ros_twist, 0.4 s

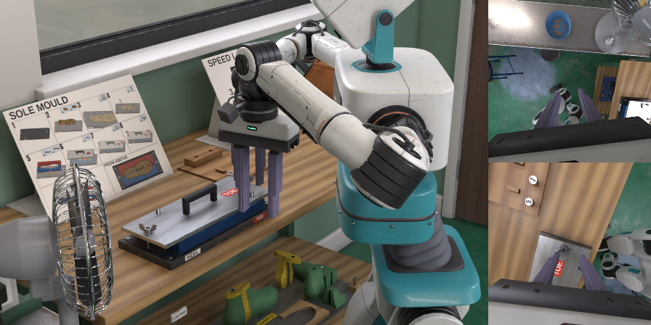R 338 -271 87, -1 0 -100, -88 48 1, 51. L 300 321 288, 0 0 -100, 91 -42 0, 45. Base. Camera 274 1585 887, 4 -92 -38, -100 -4 -1

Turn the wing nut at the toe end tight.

right_twist: {linear: {x: -0.069, y: -0.074, z: -0.002}, angular: {x: 0.00, y: 0.00, z: 0.20}}
right_gripper: {position: 0.052}
left_twist: {linear: {x: 0.000, y: 0.000, z: 0.000}, angular: {x: 0.00, y: 0.00, z: 0.00}}
left_gripper: {position: 0.045}
cmd_vel: {linear: {x: 0.000, y: 0.000}, angular: {z: 0.000}}
